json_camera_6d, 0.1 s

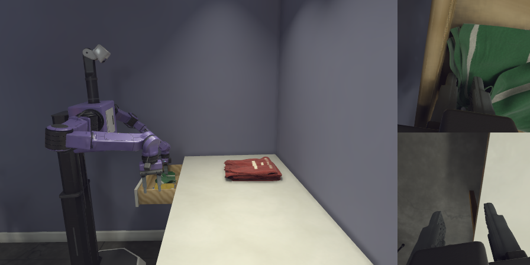R -203 246 1141, 3 98 21, 97 -8 23, 51. L -262 319 2100, 3 98 18, 5 18 -98, 19. Base. Camera 1456, -3 -98 -21
{"right": {"position": [-0.203, 0.246, 1.141], "rotation": [-0.239, -0.194, 0.952, 0.971, -0.080, 0.227], "gripper": 0.051}, "left": {"position": [-0.262, 0.319, 2.100], "rotation": [0.998, -0.041, 0.041, 0.047, 0.180, -0.982], "gripper": 0.019}, "base": [0.000, 0.000, 0.000]}

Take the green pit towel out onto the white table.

{"right": {"position": [-0.203, 0.246, 1.141], "rotation": [-0.239, -0.194, 0.951, 0.971, -0.080, 0.227], "gripper": 0.051}, "left": {"position": [-0.262, 0.309, 2.103], "rotation": [0.998, -0.040, 0.041, 0.048, 0.188, -0.981], "gripper": 0.019}, "base": [0.000, 0.000, 0.000]}
